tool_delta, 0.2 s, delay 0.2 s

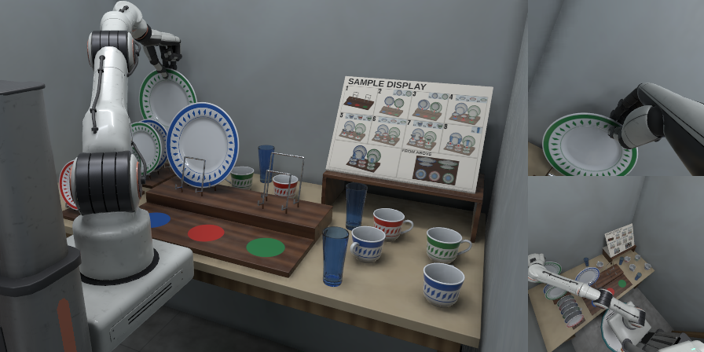R -355 242 1713, 15 93 32, 40 -36 84, 0, tips 21 58 176, 33 77 177, 9 78 176, -14 59 81, -31 59 73. Base. Camera 1367, 0 35 94, 100 -1 0

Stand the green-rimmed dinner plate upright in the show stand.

R425505444503501498500t504535483i496484493m499486493r500502498l500501499 B500500500
